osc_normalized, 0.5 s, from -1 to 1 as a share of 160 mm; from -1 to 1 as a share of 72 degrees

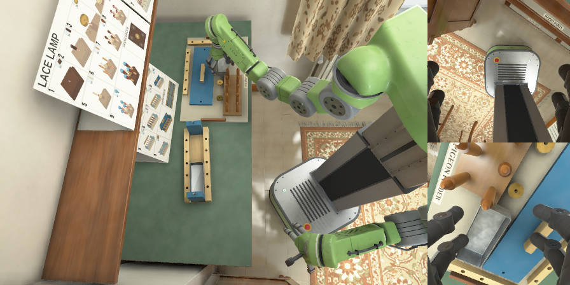R 243 -715 124, -3 0 -100, 100 0 -3, 75, tips 19 -46 146, 18 46 146, -18 46 146, -18 -45 146. L 373 118 177, 0 0 -100, 0 -100 0, 126, tips 18 74 147, 18 -74 147, -18 -74 147, -18 74 147. Base. Camera 559 -8 1213, -9 -33 -94, -88 46 -8

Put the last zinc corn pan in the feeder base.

[-0.164, -0.313, -0.233, 0.005, -0.022, -0.337, -0.19, 0.000, 0.000, 0.000, 0.000, 0.000, 0.000, 0.000, 0.000, 0.000, 0.000, 0.000, 0.000, 0.000, 0.000, 0.000, 0.000, 0.000, 0.000, -1.00, 0.000, 0.000, 0.000, 0.000, 0.000, 0.000, 0.000, 0.000, 0.000, 0.000, 0.000, 0.000, 0.000, 0.000, 0.000]
